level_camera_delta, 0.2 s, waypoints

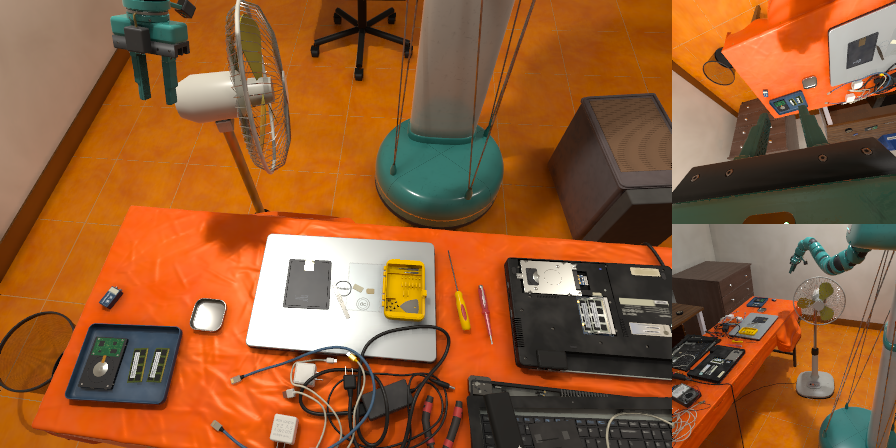R -347 501 581, -16 89 -44, 97 5 -25, 40. Camera 1610, -6 85 52, 100 6 0

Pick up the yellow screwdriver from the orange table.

R536504455498499497500
